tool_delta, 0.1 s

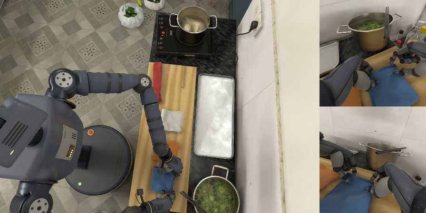R 60 1214 -64, 33 81 48, 94 -29 -15, 7, tips 15 31 124, 15 63 125, 6 44 74, -10 40 66, -22 39 59. L 73 1221 15, -21 88 -42, -97 -13 22, 7, tips 15 -31 124, 15 -63 125, 6 -44 74, -10 -41 63, -21 -39 59. Base. Camera 2007, 1 95 31, 100 -1 0

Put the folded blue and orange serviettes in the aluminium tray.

R500503501497501498500t500500500i500500500m499500500r500500500l501500500 L499497500504500502501t500500500i500500499m500500500r500500502l500500500 B500500500
